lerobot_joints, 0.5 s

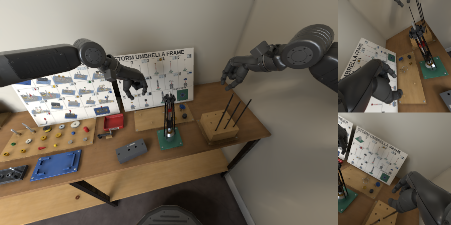R joints 90 59 -69 108 80 -64 37, 520 -196 292, 3 25 -97, 95 30 11, 6, tips 15 32 124, 15 62 126, 7 43 74, -10 40 66, -21 39 59. L joints 111 45 -108 94 109 -47 -12, 537 139 223, 0 0 -100, -57 82 0, 20, tips 15 -22 124, 15 -71 125, 6 -44 75, -10 -41 66, -21 -39 59. Torso joints 255. Base. Head 1 44. Camera 111 1 592, 67 1 -74, 2 -100 0
{"right_j1.pos": 89.9, "right_j2.pos": 59.2, "right_j3.pos": -68.9, "right_j4.pos": 108.4, "right_j5.pos": 80.4, "right_j6.pos": -64.0, "right_j7.pos": 36.7, "right_grip.pos": 6, "right_thumb_x.pos": 15.0, "right_thumb_y.pos": 31.8, "right_thumb_z.pos": 124.3, "right_index_x.pos": 15.3, "right_index_y.pos": 62.3, "right_index_z.pos": 125.9, "right_middle_x.pos": 6.7, "right_middle_y.pos": 43.4, "right_middle_z.pos": 73.9, "right_ring_x.pos": -9.5, "right_ring_y.pos": 39.7, "right_ring_z.pos": 66.2, "right_little_x.pos": -21.4, "right_little_y.pos": 38.9, "right_little_z.pos": 59.4, "left_j1.pos": 111.4, "left_j2.pos": 44.8, "left_j3.pos": -108.2, "left_j4.pos": 94.2, "left_j5.pos": 108.8, "left_j6.pos": -46.5, "left_j7.pos": -11.7, "left_grip.pos": 21, "left_thumb_x.pos": 15.1, "left_thumb_y.pos": -22.1, "left_thumb_z.pos": 124.4, "left_index_x.pos": 15.3, "left_index_y.pos": -71.3, "left_index_z.pos": 125.5, "left_middle_x.pos": 6.3, "left_middle_y.pos": -43.5, "left_middle_z.pos": 74.6, "left_ring_x.pos": -9.6, "left_ring_y.pos": -40.5, "left_ring_z.pos": 66.3, "left_little_x.pos": -20.8, "left_little_y.pos": -39.4, "left_little_z.pos": 59.2, "t1.pos": 255.2, "forward.pos": 0.0, "left.pos": 0.0, "turn_left.pos": 0.0, "pan.pos": 1.1, "tilt.pos": 43.9}

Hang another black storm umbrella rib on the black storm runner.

{"right_j1.pos": 86.7, "right_j2.pos": 63.3, "right_j3.pos": -68.5, "right_j4.pos": 104.7, "right_j5.pos": 82.0, "right_j6.pos": -61.3, "right_j7.pos": 37.4, "right_grip.pos": 6, "right_thumb_x.pos": 15.0, "right_thumb_y.pos": 31.6, "right_thumb_z.pos": 124.3, "right_index_x.pos": 15.2, "right_index_y.pos": 62.2, "right_index_z.pos": 125.9, "right_middle_x.pos": 6.6, "right_middle_y.pos": 43.5, "right_middle_z.pos": 74.0, "right_ring_x.pos": -9.6, "right_ring_y.pos": 39.7, "right_ring_z.pos": 66.4, "right_little_x.pos": -21.6, "right_little_y.pos": 39.1, "right_little_z.pos": 59.9, "left_j1.pos": 111.3, "left_j2.pos": 44.8, "left_j3.pos": -108.3, "left_j4.pos": 94.2, "left_j5.pos": 108.8, "left_j6.pos": -46.5, "left_j7.pos": -11.7, "left_grip.pos": 21, "left_thumb_x.pos": 15.2, "left_thumb_y.pos": -21.4, "left_thumb_z.pos": 124.6, "left_index_x.pos": 15.4, "left_index_y.pos": -70.9, "left_index_z.pos": 125.1, "left_middle_x.pos": 6.2, "left_middle_y.pos": -42.9, "left_middle_z.pos": 74.2, "left_ring_x.pos": -9.7, "left_ring_y.pos": -40.6, "left_ring_z.pos": 66.7, "left_little_x.pos": -20.6, "left_little_y.pos": -39.4, "left_little_z.pos": 59.3, "t1.pos": 255.7, "forward.pos": 0.1, "left.pos": 0.1, "turn_left.pos": 0.0, "pan.pos": 1.0, "tilt.pos": 43.8}
